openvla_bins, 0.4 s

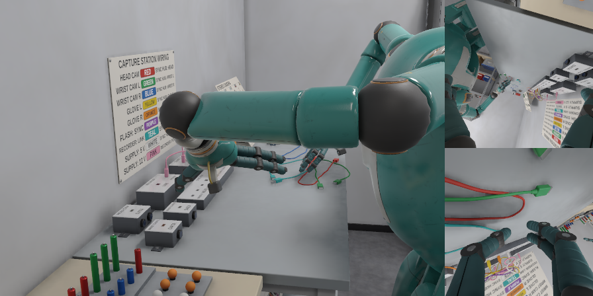R 267 60 1499, -58 77 -27, 20 -18 -96, 25, tips 0 -22 146, 12 21 147, -12 21 147. L 17 61 904, 33 48 82, -94 24 24, 126, tips 0 101 126, 12 -102 129, -12 -102 128. Base. Camera 1275, -3 -97 -24

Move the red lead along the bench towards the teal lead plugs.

140 112 163 139 102 121 53 128 128 128 128 128 128 128 128 128 128 128 128 128 128 128 255 128 128 128 128 128 128 128 128 128 128 128 128
